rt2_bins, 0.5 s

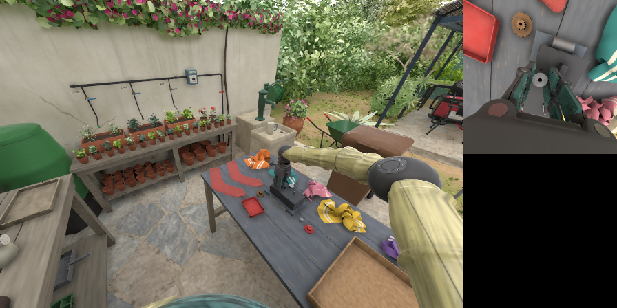R 841 248 122, -1 -1 -100, 95 -30 0, 26. Base. Camera 120 55 811, 65 51 -56, 62 -78 0

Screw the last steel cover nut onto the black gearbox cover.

0 128 129 120 128 128 128 210 128 128 128
